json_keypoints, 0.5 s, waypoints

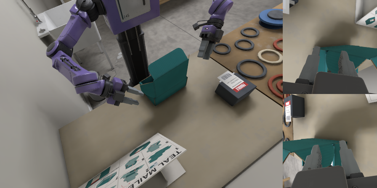R 621 -238 180, 27 69 -67, 26 -73 -64, 36. L 578 135 177, 43 -60 -67, -8 -77 63, 36. Base. Camera 927 -290 653, -55 13 -83, 44 88 -15
{"right": {"points": [588.0, -320.2, 260.2, 613.8, -217.5, 197.2, 628.1, -257.9, 161.9]}, "left": {"points": [526.5, 207.2, 257.9, 576.2, 113.5, 195.1, 580.7, 157.0, 159.2]}, "base": [0.0, 0.0, 0.000]}

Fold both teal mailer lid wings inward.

{"right": {"points": [568.2, -266.0, 239.2, 587.8, -159.0, 181.4, 602.1, -196.7, 143.2]}, "left": {"points": [519.2, 148.7, 237.5, 563.7, 49.4, 179.6, 568.9, 90.3, 141.0]}, "base": [0.3, 0.0, -0.001]}
